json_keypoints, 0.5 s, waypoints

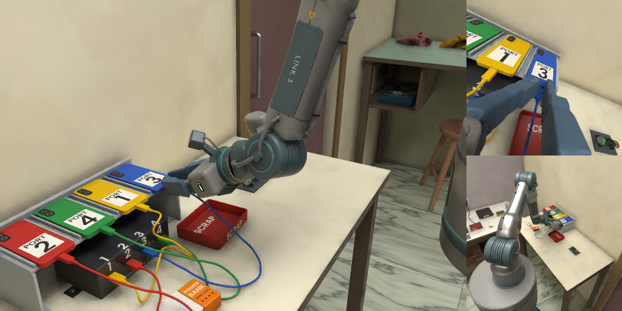R 546 446 120, 89 10 -45, 18 -97 15, 10. Camera -64 947 526, 61 -67 -41, -74 -67 -1
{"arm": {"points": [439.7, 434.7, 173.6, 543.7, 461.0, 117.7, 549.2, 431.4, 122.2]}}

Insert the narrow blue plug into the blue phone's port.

{"arm": {"points": [443.6, 435.1, 173.4, 547.9, 460.2, 117.8, 552.9, 433.1, 121.9]}}
